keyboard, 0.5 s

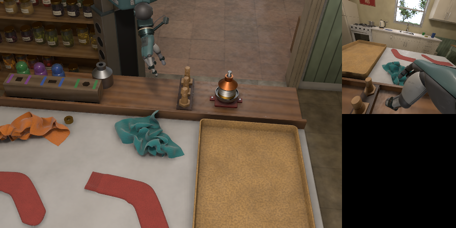R -42 972 1264, 47 86 -19, -38 0 -93, 42, tips 15 8 124, 15 86 126, 6 44 74. Base. Camera 1163, 0 70 72, 100 0 0

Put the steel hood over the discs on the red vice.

> a131 f14 w44 i1 e11 j2 x1 index 0 -1 0
